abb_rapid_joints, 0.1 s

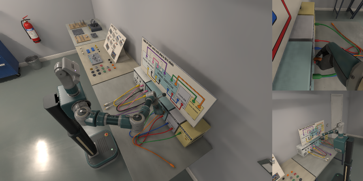R joints 90 39 -106 81 -122 87 -11, 666 -272 979, 54 3 -84, -31 -92 -23, 0, tips 7 39 122, 16 61 126, 7 45 62, -10 44 56, -22 42 51. Torso joints 751. Base. Camera 157 -684 1979, 32 57 -76, 88 -48 1
MoveAbsJ [90.0,38.8,-105.8,81.2,-121.9,87.3,-10.7], vmax, fine, tool0;
g_MoveTo 0.0;
Set_thumb [7.2,39.2,121.9];
Set_index [15.6,60.8,126.3];
Set_middle [6.6,45.3,62.5];
Set_ring [-9.8,43.6,55.9];
Set_little [-22.2,42.3,50.9];
Set_torso [750.7];
Set_base [0.0,0.0,0.0];

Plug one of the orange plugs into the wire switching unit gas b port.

MoveAbsJ [90.2,39.4,-105.8,82.3,-122.2,87.4,-10.4], vmax, fine, tool0;
Set_thumb [6.2,39.2,121.9];
Set_index [15.6,61.8,126.3];
Set_middle [6.6,45.2,62.5];
Set_little [-21.9,42.3,51.0];
Set_base [0.3,0.0,0.0];
